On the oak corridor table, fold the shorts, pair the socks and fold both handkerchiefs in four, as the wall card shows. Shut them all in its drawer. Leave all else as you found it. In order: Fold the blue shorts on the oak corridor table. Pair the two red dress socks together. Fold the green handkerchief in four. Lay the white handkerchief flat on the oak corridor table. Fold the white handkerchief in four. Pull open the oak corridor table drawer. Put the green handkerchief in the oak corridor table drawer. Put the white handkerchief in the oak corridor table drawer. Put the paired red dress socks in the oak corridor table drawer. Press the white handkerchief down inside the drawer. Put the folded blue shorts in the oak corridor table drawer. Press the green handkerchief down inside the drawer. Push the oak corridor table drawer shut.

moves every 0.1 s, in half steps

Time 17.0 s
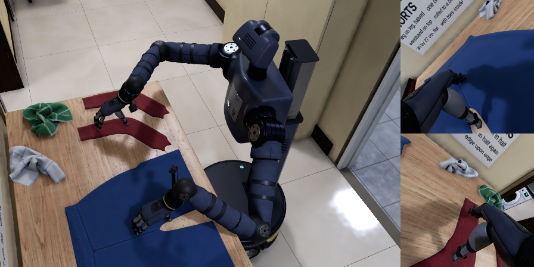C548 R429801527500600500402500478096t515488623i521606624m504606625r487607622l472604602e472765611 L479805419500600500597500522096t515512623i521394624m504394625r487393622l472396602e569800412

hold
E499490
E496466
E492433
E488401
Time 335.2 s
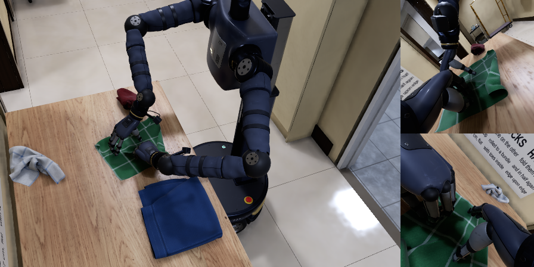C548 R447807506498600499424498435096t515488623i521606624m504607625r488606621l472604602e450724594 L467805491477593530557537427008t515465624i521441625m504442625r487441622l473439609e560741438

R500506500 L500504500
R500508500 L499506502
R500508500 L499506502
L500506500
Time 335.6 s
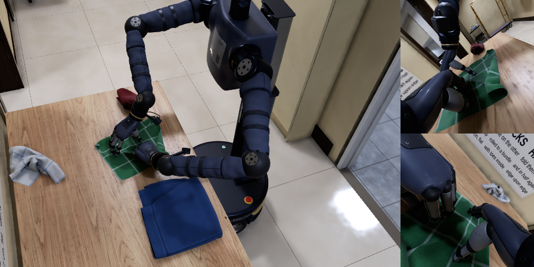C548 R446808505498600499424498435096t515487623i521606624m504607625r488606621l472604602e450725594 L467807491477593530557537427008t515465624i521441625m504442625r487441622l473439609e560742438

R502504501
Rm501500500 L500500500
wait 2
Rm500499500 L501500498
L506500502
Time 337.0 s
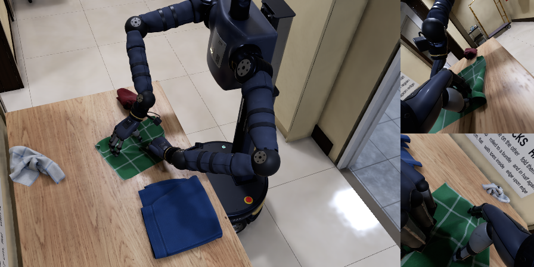C548 R447809505498600499424498435096t515487622i521606624m504607625r488606621l472604602e450725593 L480807499477593529557537427008t515465624i521441625m504442625r487441622l473439609e567737437

Rt501502501 L538500523
L537500525
L538500523
L538502523
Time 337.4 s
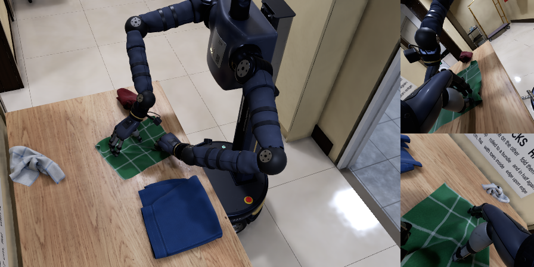C548 R447808505498600499424498435096t515488623i521606624m504607626r488606621l472604602e450725593 L488807504477593529557537427008t514465624i521441625m504442625r487441622l473439609e572735437

L538502523
L536500525
L533500521t501500500
L526500516
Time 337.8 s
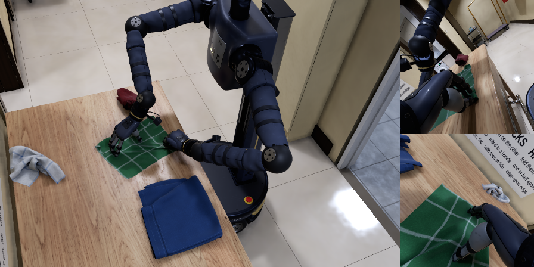C548 R447808505498600499424498435096t515488623i521606624m504607626r488606621l472604602e450725593 L496807509477593529557537427008t514464624i521441625m504442625r487441622l473439609e575732437

Rm500499500 L517502511
L510500508
hold
Rt501502500 L500500500
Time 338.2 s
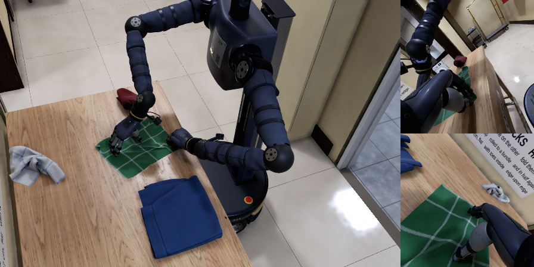C548 R447808505498600499424498435096t515488623i521606624m504606625r488606621l472604602e450725593 L499807511477593529557537427008t515464624i521441625m504442625r487441622l473439609e576732437

hold
hold
Rm500498500
Rt500502500
Rt500503500 L500492500
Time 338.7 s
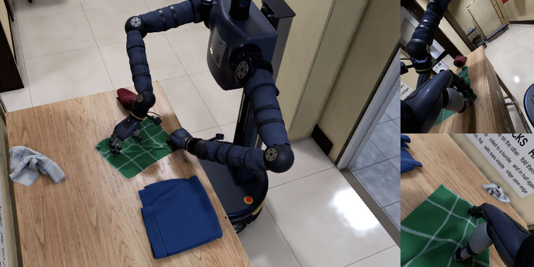C548 R447808505498600499424498435096t516489623i521606624m504606625r488606621l472604602e450725593 L499807511477593530557537427008t515464624i521441625m504442625r487441622l473439609e576732437

L500472496
L498454493
Rt501503501 L496450488
Rm500499500 L489458483
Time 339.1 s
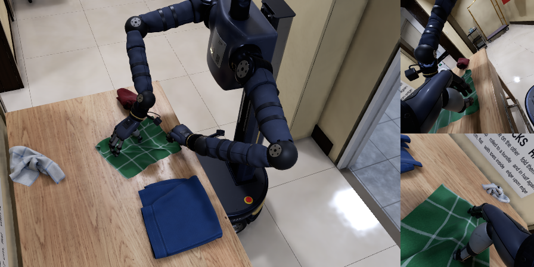C548 R447808505498600499424498435096t516491623i521606624m504606625r488606621l472604602e450725593 L498799509477593529557537427008t515464624i521441625m504442625r487441622l473439609e578726436

L478472474
L466482467
Rm499500501 L451490460
Rt500501501 L442492456
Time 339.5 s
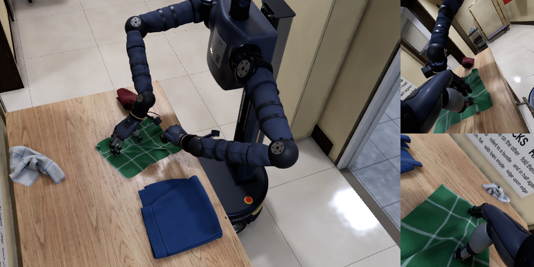C548 R447808505499600499424498435096t516491623i521606624m504606625r488606621l472604602e450725593 L492794502477593529557537426008t515464624i521441625m504442625r487441622l473439609e577725436

L436494456e468522498
Rt500501500m500501500 L441498458e467516498
L453500467500500500500
L470500478
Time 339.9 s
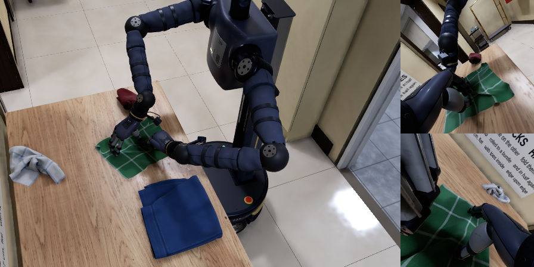C548 R447808505498600499424498435096t515491623i521606624m503606625r488606621l472604602e450725593 L480794494477593530557538427008t515464624i521441625m504442625r487441622l473439609e571729435

L487500490
hold
Rt501501500 L498500499
Rm501500500
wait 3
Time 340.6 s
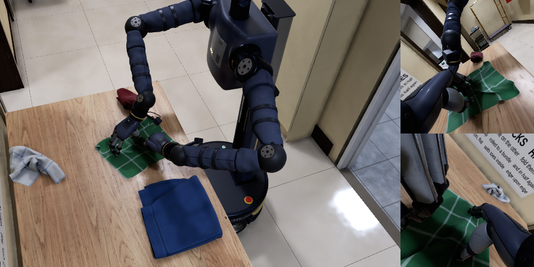C548 R447808505498600499424498435096t516491623i521606624m504606625r488606621l472604602e450725593 L478794492477593530557538427008t515464624i521441625m504442625r487441622l473439609e570730435

hold
hold
hold
hold
L500500500
hold
Rt500501500
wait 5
L480500492
L459502484
L442506477
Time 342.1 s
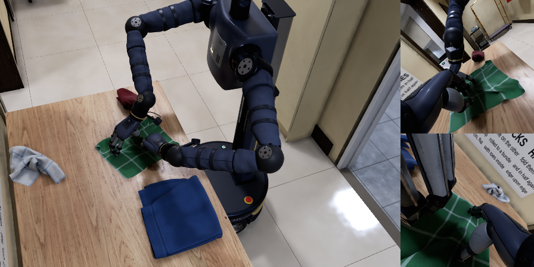C548 R447809505498600499424498435096t516491622i521606624m504607625r488606621l472604602e450725593 L474794491477593530556538427008t515464624i521441625m504442625r487441622l473439609e567732436

L437510475
L439512476
L446516479
L455520483
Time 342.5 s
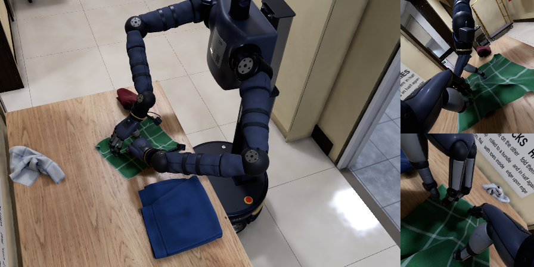C548 R447809505498600499424498435096t516491622i521606624m504607625r488606621l472604602e450725593 L461796486477593530556538427008t515464624i521441625m504442625r487441622l473439609e557739437

L465524486
L476524489
L483526493
L491530496
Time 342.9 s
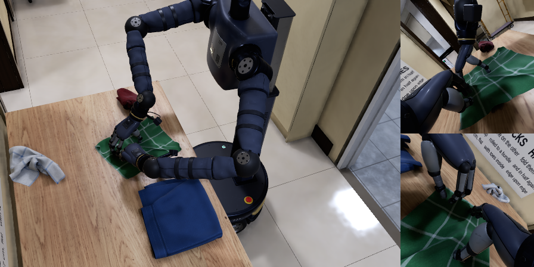C548 R447809505498600499424498435096t516491622i521606624m504607625r488606621l472604602e450725593 L455802484477593530557538427008t515464624i521441625m504442625r487441622l473439609e552744440

Rm500499501 L496532500e492512505
Rt499501501 L500528500e494508504
L500522500
L500514500
